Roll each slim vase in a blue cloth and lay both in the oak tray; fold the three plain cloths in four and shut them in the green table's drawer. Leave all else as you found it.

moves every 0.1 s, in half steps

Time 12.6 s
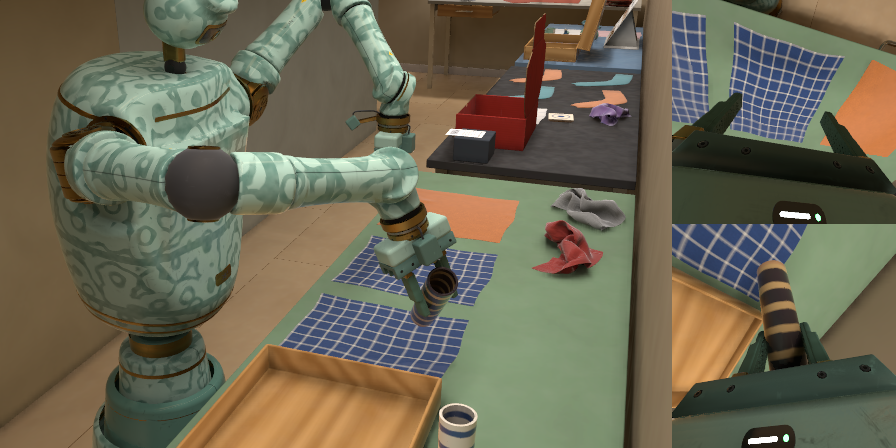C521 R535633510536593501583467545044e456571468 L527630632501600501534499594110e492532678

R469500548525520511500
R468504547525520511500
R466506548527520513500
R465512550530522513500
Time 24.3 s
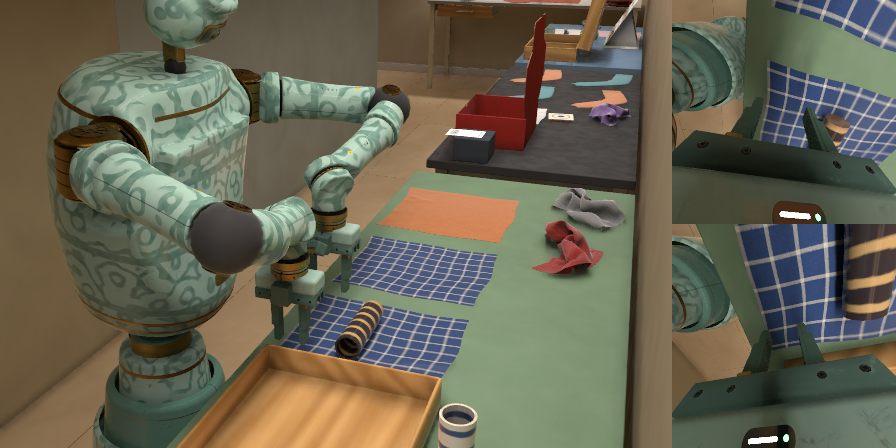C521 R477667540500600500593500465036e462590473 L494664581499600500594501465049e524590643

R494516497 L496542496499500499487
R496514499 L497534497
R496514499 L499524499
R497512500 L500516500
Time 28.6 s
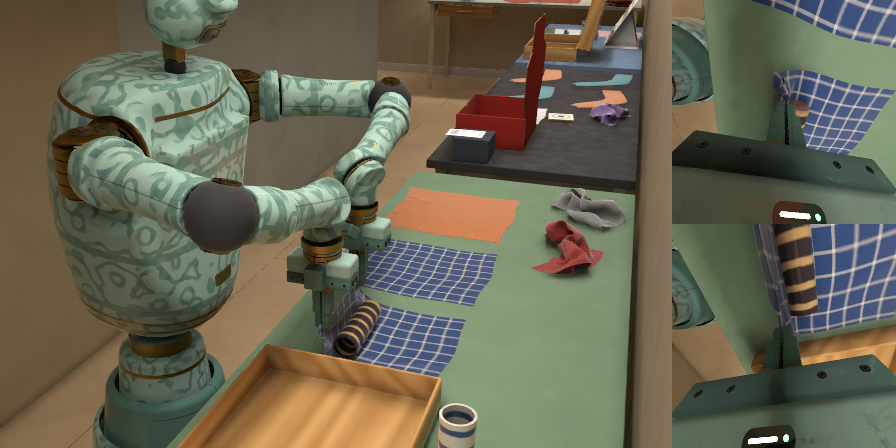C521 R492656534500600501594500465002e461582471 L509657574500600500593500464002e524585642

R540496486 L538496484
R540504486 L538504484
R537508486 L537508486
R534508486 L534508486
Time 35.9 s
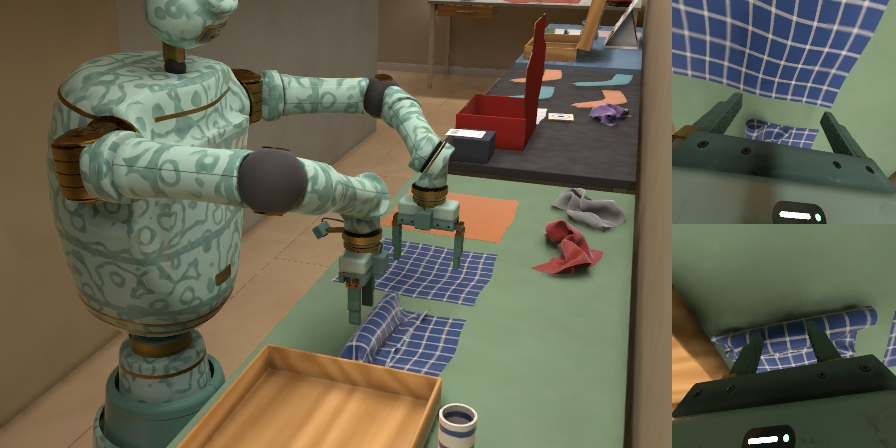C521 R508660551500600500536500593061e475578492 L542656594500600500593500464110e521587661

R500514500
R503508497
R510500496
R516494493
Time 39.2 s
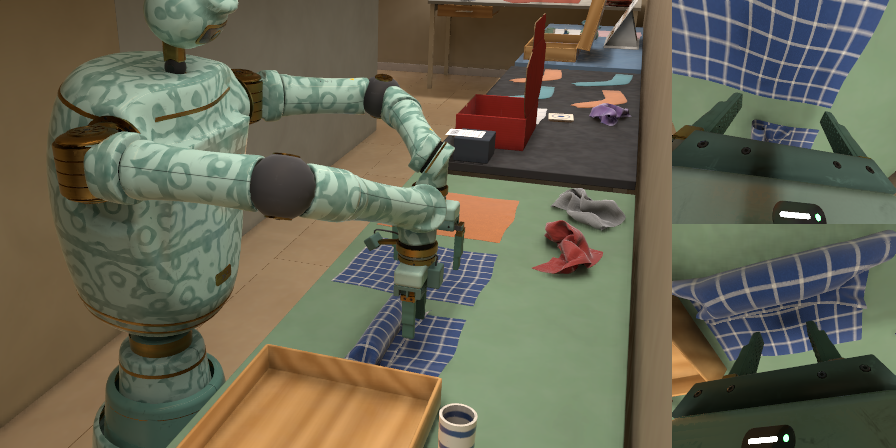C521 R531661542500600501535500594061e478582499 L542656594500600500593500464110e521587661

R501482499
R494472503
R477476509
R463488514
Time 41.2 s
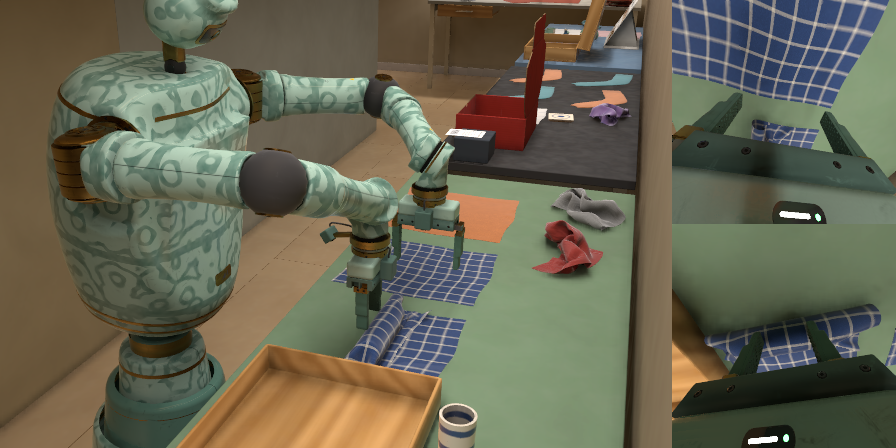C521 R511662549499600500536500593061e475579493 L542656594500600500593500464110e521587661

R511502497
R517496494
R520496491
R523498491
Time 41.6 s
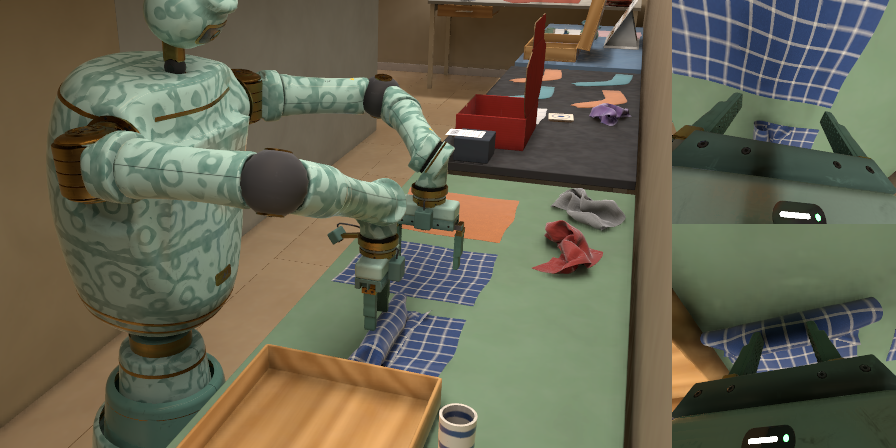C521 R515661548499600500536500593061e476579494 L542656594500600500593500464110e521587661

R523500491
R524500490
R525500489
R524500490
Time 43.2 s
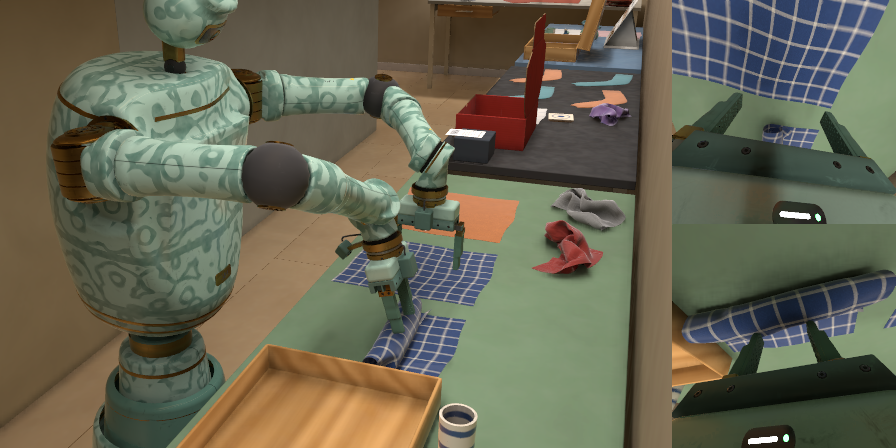C521 R527660544529595488535501594061e476577495 L542656595500600500593500464110e521587661

R506502497490500467500
R506500500490500467500
R504502499490500467500
R504502499489500466500
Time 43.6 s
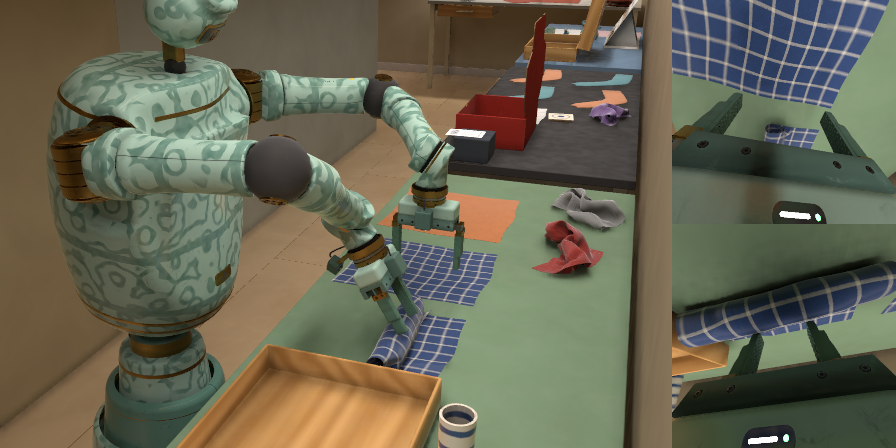C521 R529660543551584480535500594061e477575497 L542656595500600500593500464110e521587661

R504500499489500466500
R506500500489500466500e511496534
R506502500489500469500e516474561
R504502499490500473500e517454590
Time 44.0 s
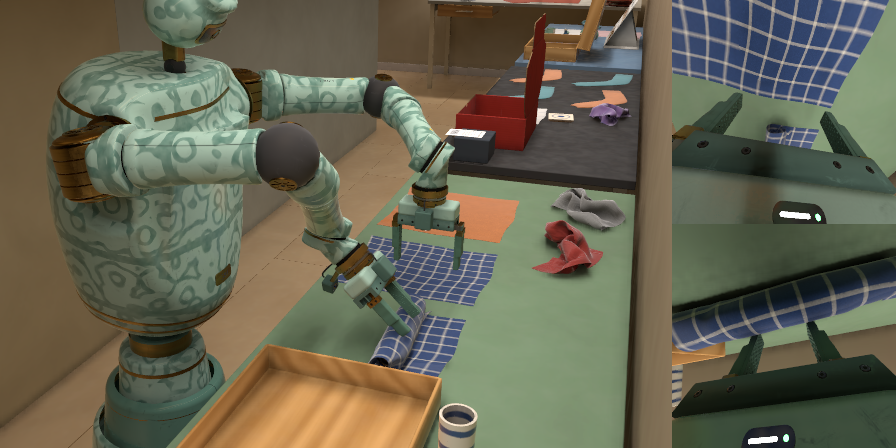C521 R530660542569567474535500594061e479573506 L542656594500600500593500464110e521587661

R506502497493500482500e512466576
R508506494496500490500e504484541
R518510490500500497500e501504510
R528512489
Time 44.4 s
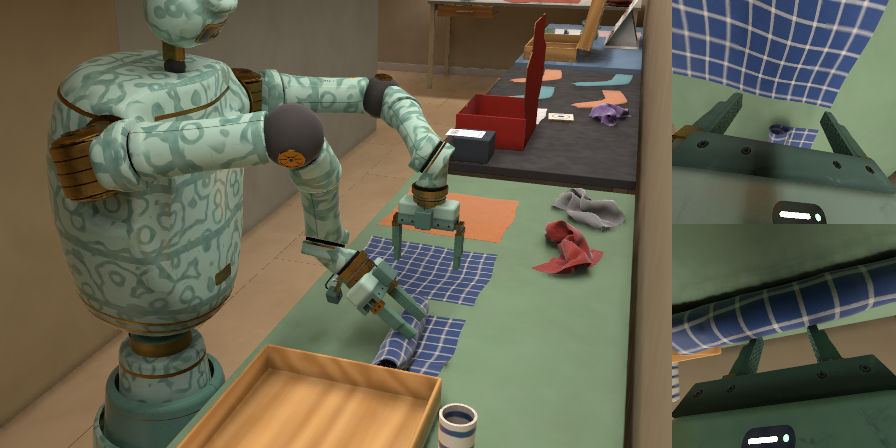C521 R534661541574561472535500594061e481569516 L542656594500600500593500464110e521587661

R532512487
R530512487
R528512489
R528512489
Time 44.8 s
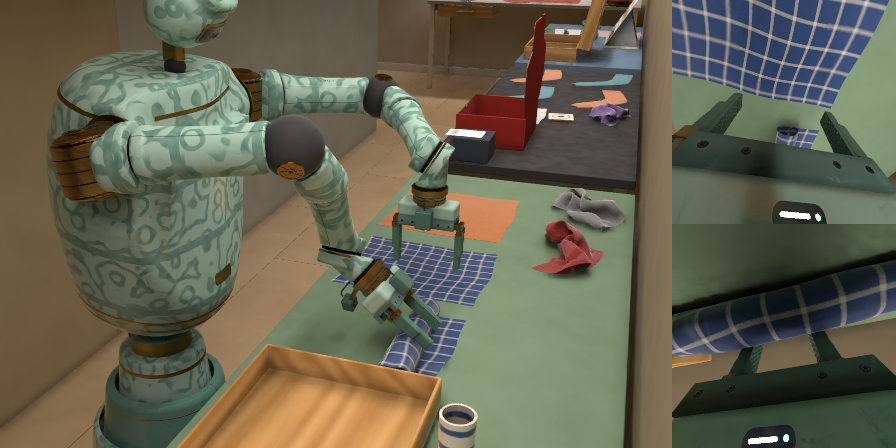C521 R541664539573562472535500594061e481572515 L542656594500600500593500464110e521587661

R530510487
R530510487
R532510487
R532510487
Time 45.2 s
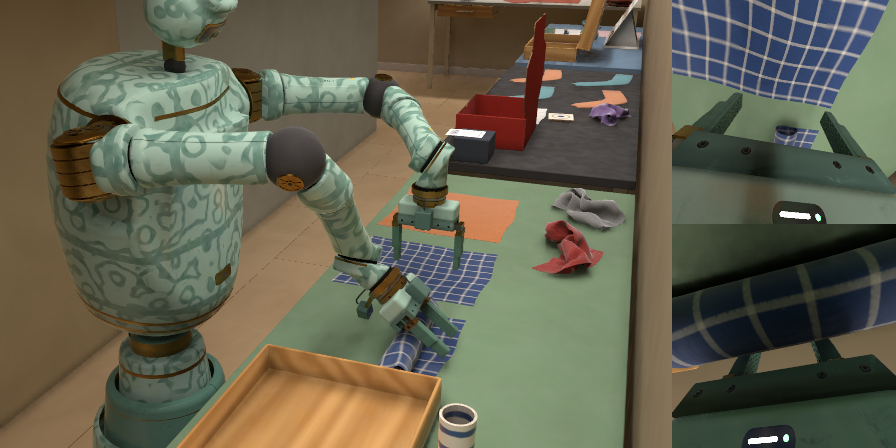C521 R548667536573562472535500594061e481576513 L542656594500600500593500464110e521587661

R528510489
R523506491
R513502496
hold
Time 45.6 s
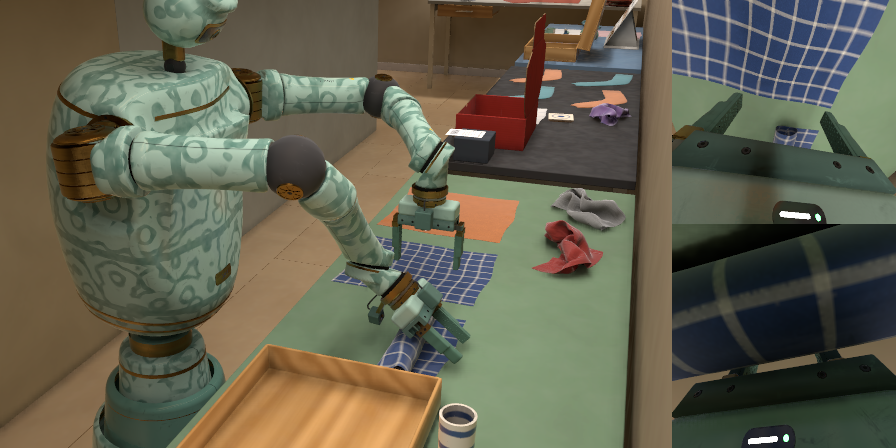C521 R552668534573562472535500594061e481579513 L542656594500600500593500464110e521587661

hold
hold
R494478503503500506500
R489456503506500514500
R483452506509500520500
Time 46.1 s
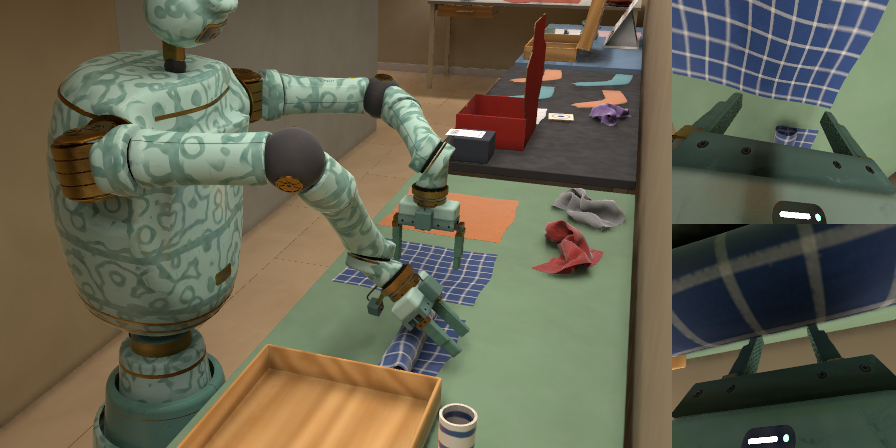C521 R551664535570566474535500594061e481574511 L542656594500600500593500464110e521587661

R480458509509500523500
R476468510509500525500
R469480511510500527500e489478472
R463486514511500531500e489494463
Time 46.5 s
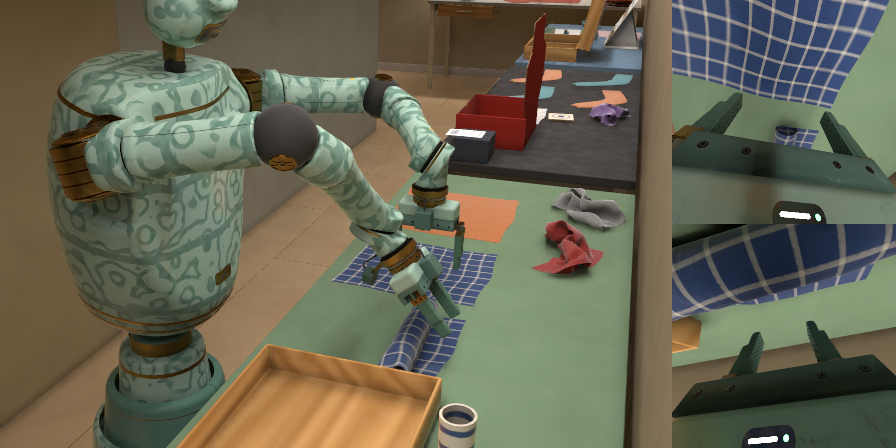C521 R545657537557579479535500594061e479566506 L542656595500600500593500464110e521587661

R460488514513500532500
R458490514513502532500
R455492517513502532500
R455496517511500534500
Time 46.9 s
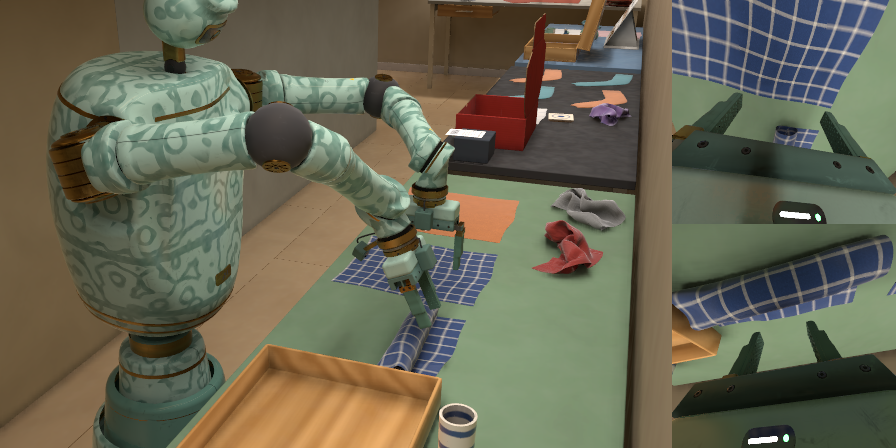C521 R538655539539591485535500593061e477565501 L542656594500600500593500464110e521587661

R458500514511500534500
R458506517513500532500
R458512517513500532500
R462520513511500531500
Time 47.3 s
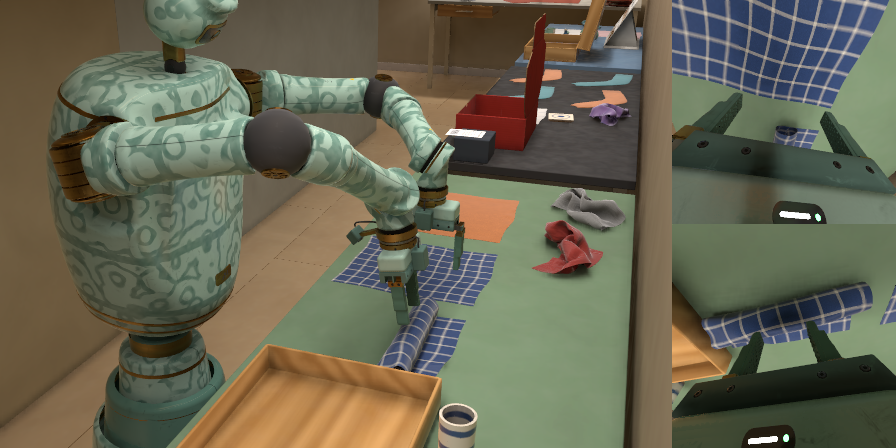C521 R527656544513599495535500594061e477567500 L542656594500600500593500464110e521587661

R467524510510500527500
R482522507507500516500
R494520503
R499518499499500501500
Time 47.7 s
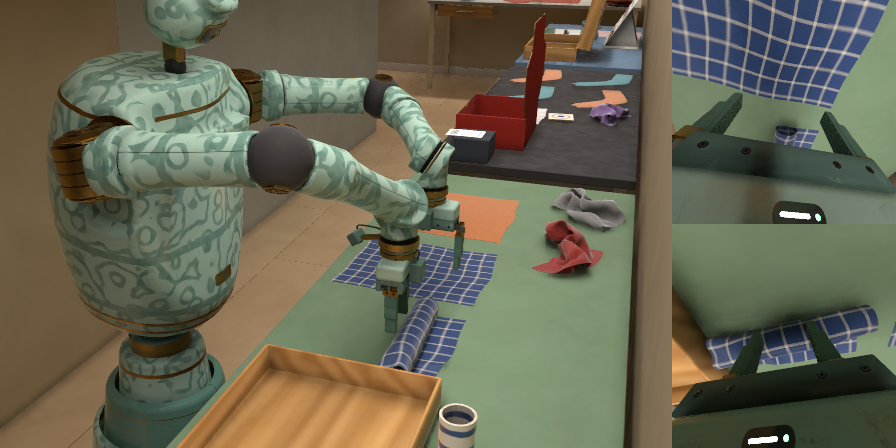C521 R523661545500600501535499594061e478573500 L542656594500600500593500464110e521587661

R501512499
R506504497
R511498494
R518492493
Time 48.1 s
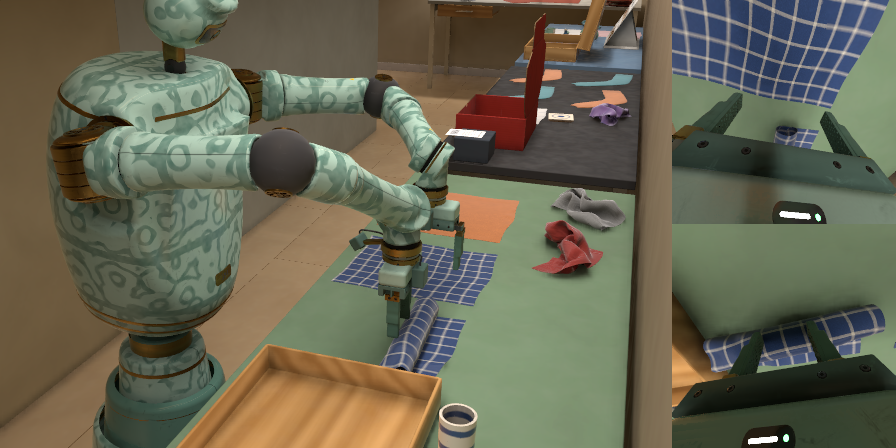C521 R524662544499600500535500594061e478574501 L542656595500600500593500464110e521587661

R523492491
R524494490
R523496491
R523498491
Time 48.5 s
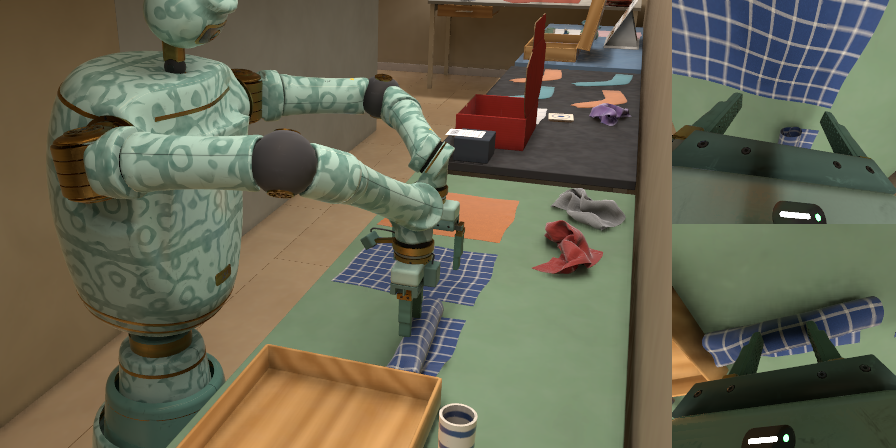C521 R530661543499600500535500594061e479575502 L542656595500600500593500464110e521587661

R523498491
R521498490
R521498490
R523500491
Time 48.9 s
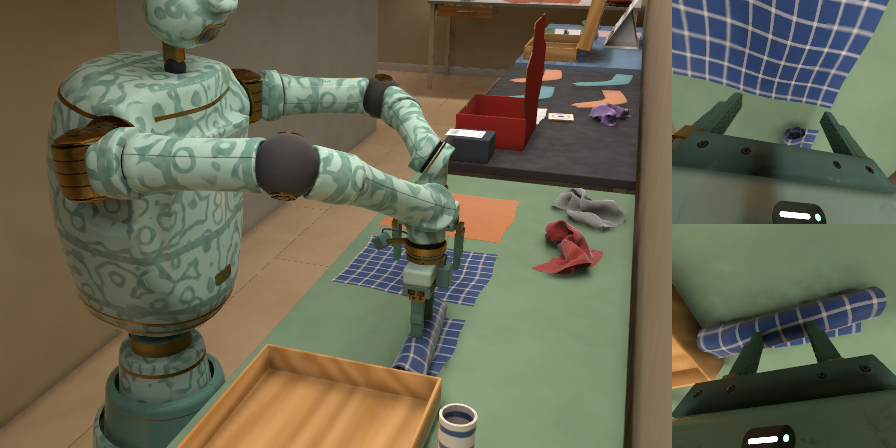C521 R534661541499600500535500594061e479577504 L542656595500600500593500464110e521587661

R523502491
R521502490
R521500490
R523500491
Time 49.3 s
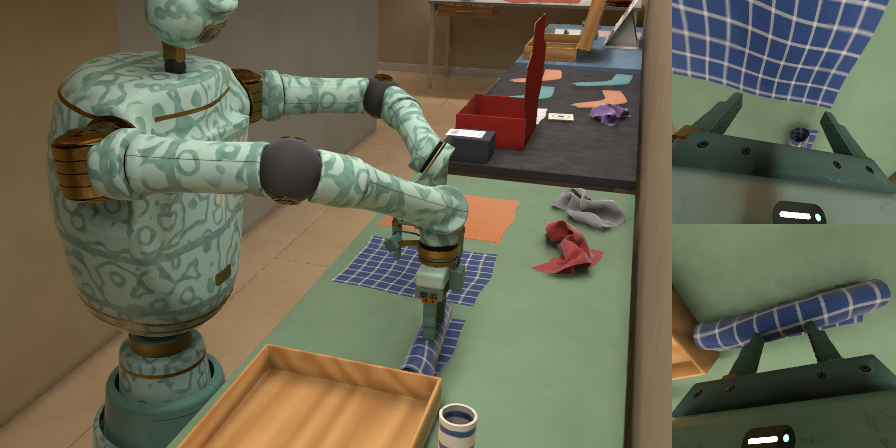C521 R539661539499600500535500594061e480579507 L542656594500600500593500464110e521587661

R524502490
R524504490
R520504491
hold
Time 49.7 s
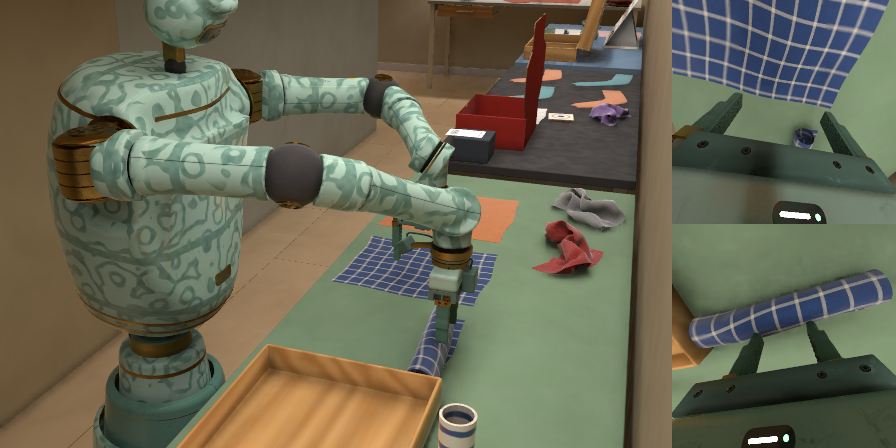C521 R544661537499600501535500594061e481582511 L542656595500600500593500464110e521587661

hold
hold
R500500500
R500492500499506499500
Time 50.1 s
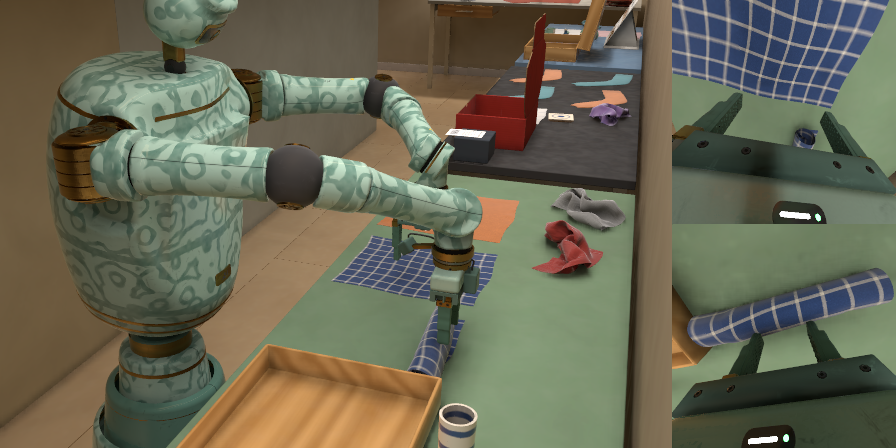C521 R545661537499600501535500594061e481583511 L542656594500600500593500464110e521587661

R500476500499516499500
R499468501501526499500
R496474501501530499500
R496484501503530497500
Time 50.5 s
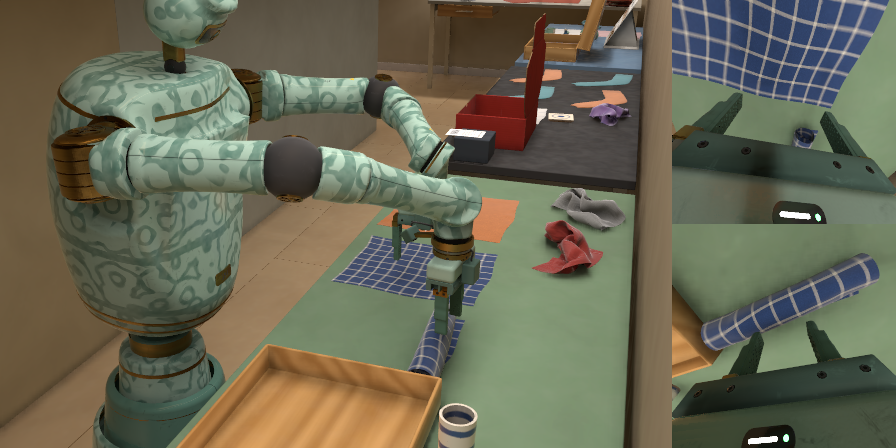C521 R544656537501600500550499587061e481579510 L542656594500600500593500464110e521587661

R494490503504532496500
R492490506504534496503
R490490504504534496500
R489494506504532496500
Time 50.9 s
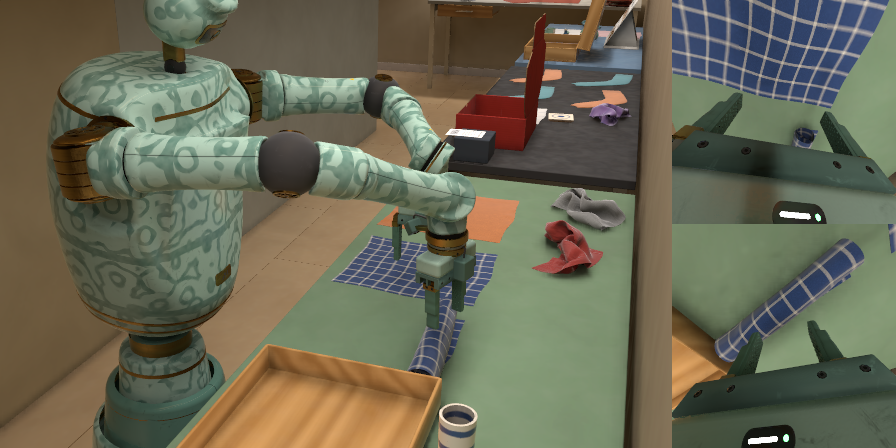C521 R543654538504600503569495572064e480576506 L542656594500600500593500464110e521587661

R487496504504534496500
R489494506504536496500
R490494504504536496500
R490496504504534496503
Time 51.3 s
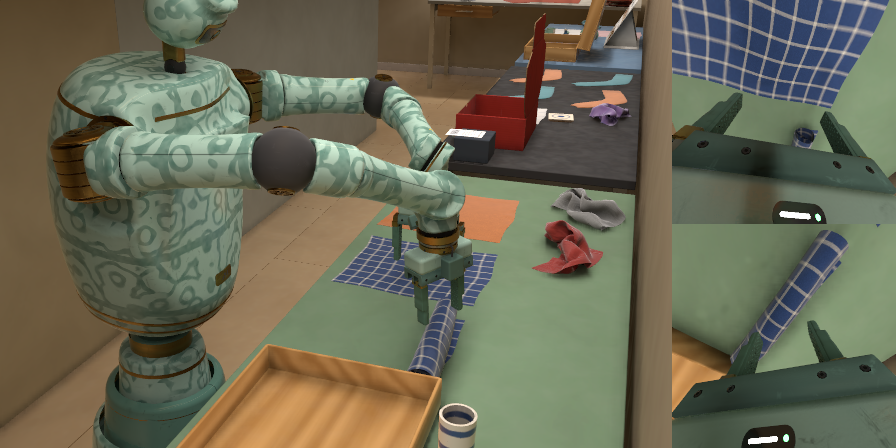C521 R541653539508600504585491551064e478573502 L542656594500600500593500464110e521587661

R490498504504534496500
R492498503504534496500
R493500501503534494500
R493502501501536493500
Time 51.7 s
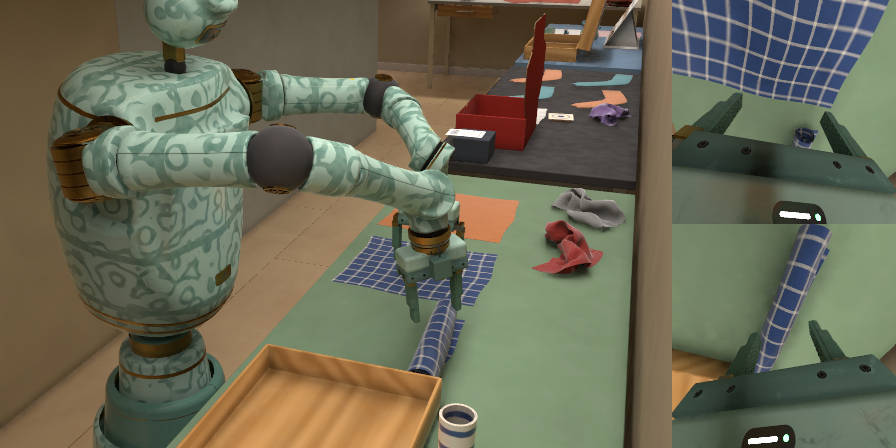C521 R539653539512599504595487528067e477572499 L542656594500600500593500464110e521587661

R494502503500536492500
R496504501500538492500
R496506501499538493500
R496506501500538494503
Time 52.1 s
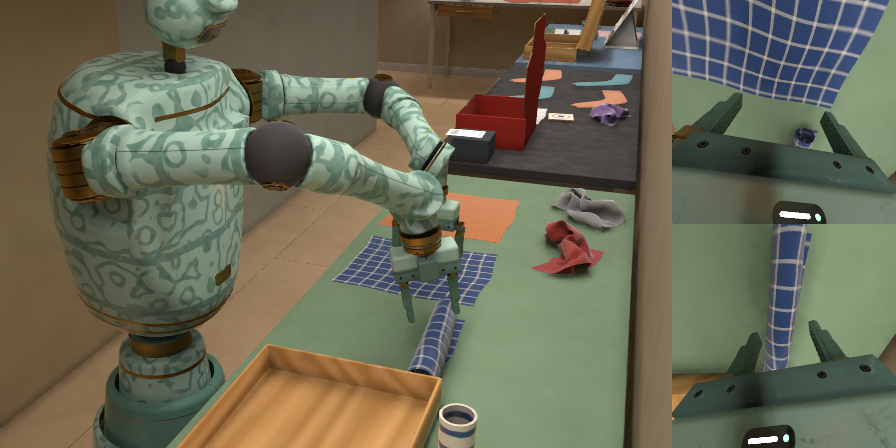C521 R539655539519598499598481501067e477570499 L542656594500600500593500464110e521587661

R494506500501536493500
R496508499500534492500e500492506
R496508499499530493500e503492511
R496506501500526494500
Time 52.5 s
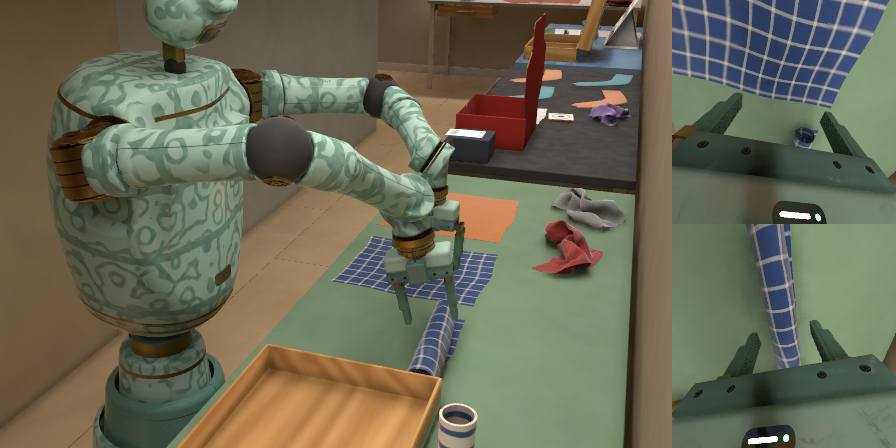C521 R538656539523597494594476476070e477569500 L542656594500600500593500464110e521587661

R496504501501520496500
R497502500500514497500
hold
R499498501500502500500
